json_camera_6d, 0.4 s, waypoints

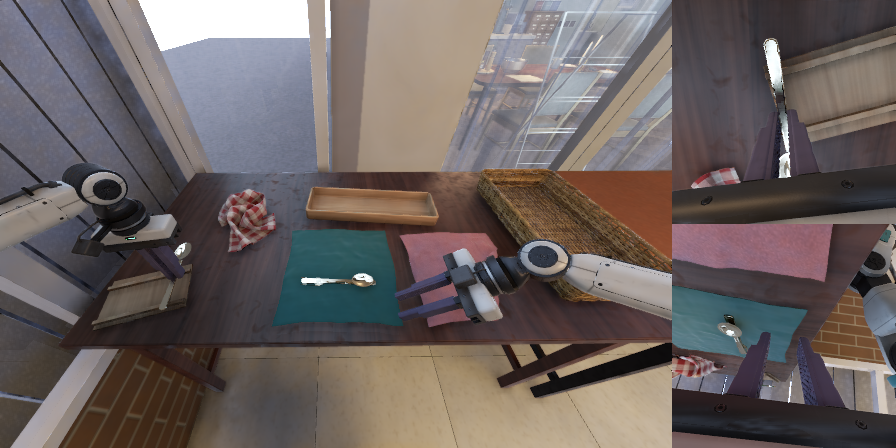R 150 180 495, -75 46 47, -1 70 -71, 34. L -398 120 553, 0 72 70, -99 12 -12, 10. Base. Head 0 45. Camera 532, 0 -71 -70
{"right": {"position": [0.150, 0.180, 0.495], "rotation": [0.659, 0.540, 0.524, -0.014, 0.705, -0.709], "gripper": 0.034}, "left": {"position": [-0.398, 0.120, 0.553], "rotation": [0.166, 0.687, -0.708, -0.986, 0.118, -0.117], "gripper": 0.010}, "base": [0.000, 0.000, 0.000], "head": [-0.002, 0.778]}

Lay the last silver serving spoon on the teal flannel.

{"right": {"position": [0.150, 0.180, 0.495], "rotation": [0.659, 0.540, 0.524, -0.014, 0.705, -0.709], "gripper": 0.034}, "left": {"position": [-0.308, 0.103, 0.540], "rotation": [-0.262, 0.674, -0.690, -0.965, -0.179, 0.192], "gripper": 0.000}, "base": [0.000, 0.000, 0.000], "head": [-0.001, 0.778]}
